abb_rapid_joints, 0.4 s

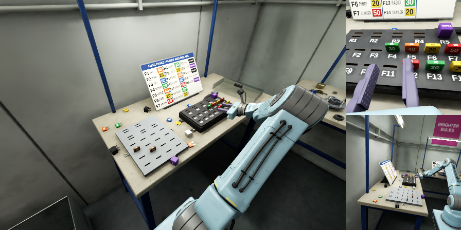R joints 93 46 25 94 52 73 19, 367 -518 88, 96 12 -25, 16 -98 14, 38. Torso joints 426. Base. Head -38 38. Camera 7 131 563, 61 -49 -62, -62 -78 0
MoveAbsJ [93.4,45.5,24.9,93.7,51.8,73.3,19.1], vmax, fine, tool0;
g_MoveTo 37.8;
Set_torso [425.7];
Set_base [0.0,0.0,0.0];
Set_head [-38.4,38.4];

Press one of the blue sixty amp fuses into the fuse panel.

MoveAbsJ [79.4,35.1,18.6,94.2,28.7,64.7,22.5], vmax, fine, tool0;
Set_base [-0.1,0.0,0.0];
